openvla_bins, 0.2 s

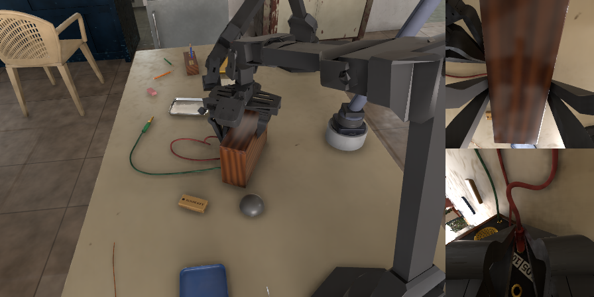R 4 -22 768, 14 99 -3, 31 -1 95, 8. L 52 -38 692, 6 72 69, 92 22 -31, 59. Camera 545, -5 -73 -68

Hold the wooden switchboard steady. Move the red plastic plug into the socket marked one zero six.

129 128 129 129 128 128 124 127 127 127 128 128 127 255
